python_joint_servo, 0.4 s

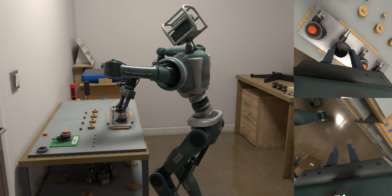R joints 125 72 -116 123 -77 91 -42, 360 -309 172, 0 0 -100, 100 1 0, 31. L joints 105 51 -112 136 -107 91 145, 358 232 94, 24 29 -93, 86 -50 6, 47. Torso joints 340. Base. Camera -632 1692 585, 47 -85 -24, -87 -49 -2
right.servo_j([2.177, 1.261, -2.021, 2.144, -1.351, 1.592, -0.736])
right.gripper.move(0.031)
left.servo_j([1.828, 0.892, -1.963, 2.371, -1.867, 1.591, 2.535])
left.gripper.move(0.047)
torso.move(0.340)
base.move(0.000, 0.000, 0.000)

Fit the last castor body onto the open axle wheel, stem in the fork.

right.servo_j([2.178, 1.261, -2.020, 2.143, -1.350, 1.593, -0.736])
left.servo_j([1.818, 0.884, -1.994, 2.367, -1.898, 1.568, 2.550])
left.gripper.move(0.037)
